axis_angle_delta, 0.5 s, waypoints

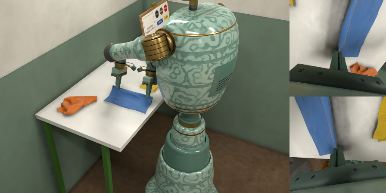R 277 36 43, -8 29 -95, 28 -91 -30, 2. L 474 93 42, -8 29 -95, -29 91 30, 2. Base. Camera -742 1128 1075, 57 -59 -57, -72 -69 0

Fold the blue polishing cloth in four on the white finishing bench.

right position: 0.5 -1.8 -1.5; rotation: 0.98 0.20 0.02 2.2; gripper: 0.5
left position: 0.5 -1.8 -1.6; rotation: 0.97 0.22 -0.02 2.0; gripper: 0.0
base: 0.0 0.0 0.0
